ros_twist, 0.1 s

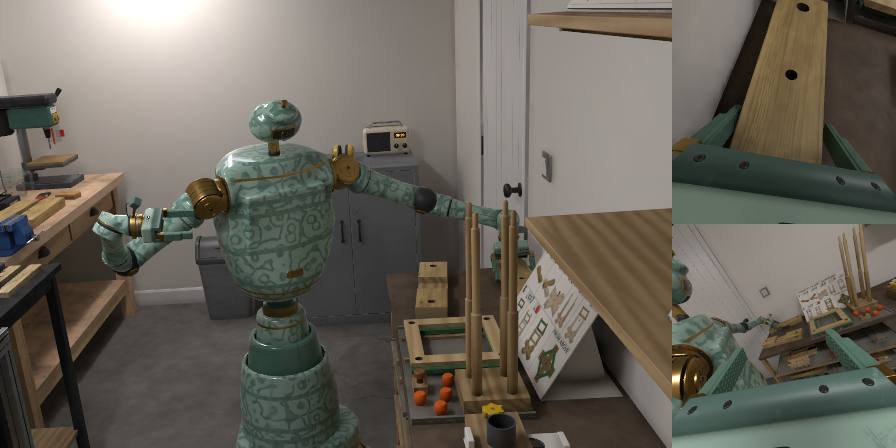R 285 -361 377, 36 93 -7, 90 -37 -23, 110. L 477 649 27, 61 -35 -71, -50 -87 0, 110. Base. Camera 2081 -862 911, -84 45 -30, 49 87 -7

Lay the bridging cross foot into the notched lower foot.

right_twist: {linear: {x: 0.000, y: 0.000, z: 0.000}, angular: {x: 0.00, y: 0.00, z: 0.00}}
right_gripper: {position: 0.110}
left_twist: {linear: {x: -0.005, y: -0.006, z: 0.002}, angular: {x: 0.00, y: 0.00, z: 0.00}}
left_gripper: {position: 0.070}
cmd_vel: {linear: {x: 0.000, y: 0.000}, angular: {z: 0.00}}
